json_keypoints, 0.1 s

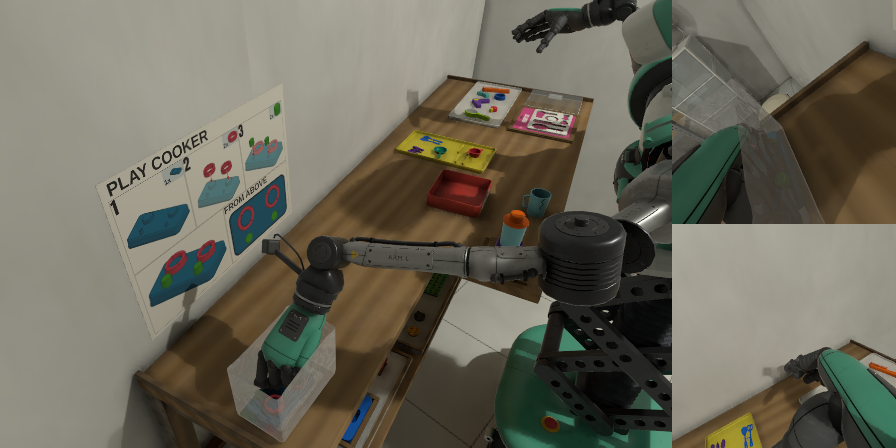R 430 -342 306, 60 48 -64, 69 -72 10, 96, tips 15 -12 123, 21 106 124, 4 106 125, -13 107 122, -28 104 102. L 545 667 11, 7 -1 -100, -6 -100 1, 10, tips 18 -29 106, 18 -64 108, 7 -43 75, -10 -40 66, -22 -39 60. Base. Camera 244 1021 650, 40 -70 -60, -87 -49 0
{"right": {"points": [358.2, -400.3, 383.0, 389.8, -300.7, 300.4, 469.6, -384.2, 311.6], "thumb": [14.9, -12.0, 123.1], "index": [21.1, 105.6, 124.2], "middle": [3.9, 106.3, 125.3], "ring": [-12.6, 106.7, 121.6], "little": [-28.1, 104.4, 102.2]}, "left": {"points": [537.2, 668.6, 131.0, 544.6, 652.4, 11.4, 546.3, 682.0, 11.1], "thumb": [17.7, -29.3, 106.5], "index": [17.8, -64.3, 107.9], "middle": [6.5, -43.5, 74.6], "ring": [-9.9, -40.3, 65.9], "little": [-21.5, -38.6, 59.6]}, "base": [0.0, 0.0, 0.000]}

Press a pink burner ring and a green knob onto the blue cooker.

{"right": {"points": [358.2, -400.3, 383.0, 389.8, -300.6, 300.4, 469.6, -384.0, 311.6]}, "left": {"points": [536.3, 670.3, 131.6, 544.0, 657.7, 12.0, 545.3, 680.1, 11.8], "thumb": [17.7, -34.2, 106.4], "index": [18.8, -59.1, 107.9], "middle": [6.5, -43.5, 74.7], "ring": [-9.9, -40.3, 66.1], "little": [-21.0, -38.7, 58.9]}, "base": [0.1, 0.0, 0.000]}
